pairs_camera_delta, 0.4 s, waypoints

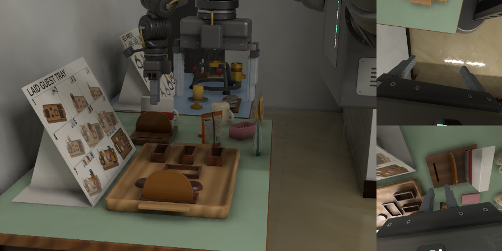R -97 -77 1801, -1 96 26, 13 -26 96, 26. L 44 -58 1034, -1 96 26, 97 8 -24, 110. Base. Camera 546, 2 -96 -27

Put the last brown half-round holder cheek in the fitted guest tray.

R: position x=-6 y=-2 z=+53 rotation rx=+0.3 ry=+0.0 rz=+0.1 | L: position x=+0 y=+0 z=+0 | base forward=+0 left=+0 turn_left=+0.0
